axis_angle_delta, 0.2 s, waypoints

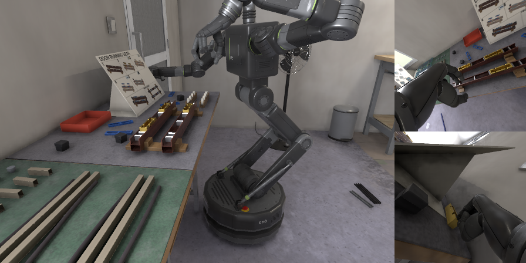R 609 -352 883, 63 38 -68, 36 63 68, 0, tips 21 44 81, 17 50 125, 6 44 74, -10 40 66, -22 39 60. L 350 400 1106, 0 -1 -100, -98 18 0, 33, tips 15 -23 124, 24 -71 125, 6 -71 125, -10 -40 66, -22 -39 60. Base. Camera 595 1182 1196, -23 -89 -38, -97 26 -3

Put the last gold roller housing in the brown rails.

right position: -1.5 -2.2 0.0; rotation: -0.33 0.74 0.59 0.1; thumb: 0.0 0.0 0.0; index: 0.0 0.0 0.0; middle: 0.0 0.0 0.0; ring: 0.0 0.0 0.0; little: 0.0 0.0 0.0
left position: 0.0 0.0 0.0; gripper: 3.4; thumb: 0.0 0.1 0.0; index: 0.0 0.0 0.0; middle: 0.0 -0.1 0.0; ring: 0.0 0.0 0.0; little: 0.0 0.0 0.0
